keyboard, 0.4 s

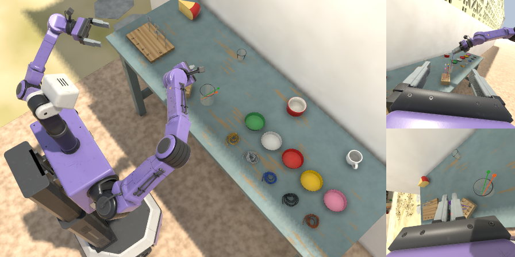R -19 1245 937, 31 63 71, 49 53 -69, 10. L -409 1162 1068, 97 7 -24, -24 6 -97, 94. Camera 1504, -1 89 46, 100 1 0

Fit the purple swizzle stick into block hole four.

R> a69 f25 w21 k4 e6 l5 x10
